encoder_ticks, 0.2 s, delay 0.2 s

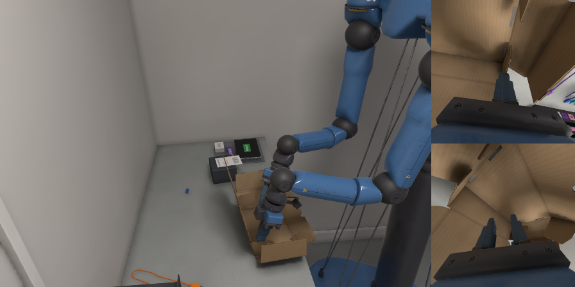R joints -29 -1 104 5 -73 -39, 475 25 98, 40 32 -86, -87 43 -25, 33. L joints -6 5 100 -3 -88 10, 529 181 91, 30 2 -95, -7 100 0, 0. Torso joints 811. Base. Camera 678 952 885, -3 -87 -49, -99 8 -8
1719,2039,3231,2107,1221,1607,33,1980,2107,3185,2012,1046,2156,0,811,0,0,2048

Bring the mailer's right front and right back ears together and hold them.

1677,1919,3345,1946,1345,1960,28,1981,2108,3174,2013,1054,2155,0,810,0,0,2048
